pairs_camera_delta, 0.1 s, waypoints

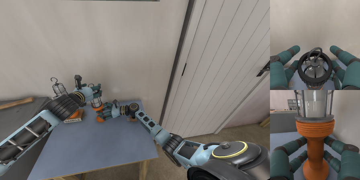R -225 137 651, -100 5 6, 2 -61 79, 26, tips 18 -20 130, 19 22 131, -19 22 131, -19 -20 131. L -230 -8 544, 2 -30 96, 100 1 -2, 60, tips 19 38 131, 19 -38 131, -19 -41 131, -19 42 131. Base. Camera 581, 0 -79 -61

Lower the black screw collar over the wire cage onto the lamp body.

R: position x=+0 y=-1 z=+0 grip=-15 thumb thumb_x=+0 thumb_y=+31 thumb_z=-16 index index_x=+0 index_y=-46 index_z=-30 middle middle_x=+0 middle_y=-45 middle_z=-30 ring ring_x=+0 ring_y=+44 ring_z=-30 | L: position x=+0 y=+24 z=+18 rotation rx=+0.5 ry=-0.4 rz=-0.2 grip=+1 thumb thumb_x=+0 thumb_y=+0 thumb_z=+0 index index_x=+0 index_y=+0 index_z=+1 middle middle_x=+0 middle_y=+43 middle_z=-11 ring ring_x=+0 ring_y=-43 ring_z=-11 | base forward=+0 left=+0 turn_left=+0.0
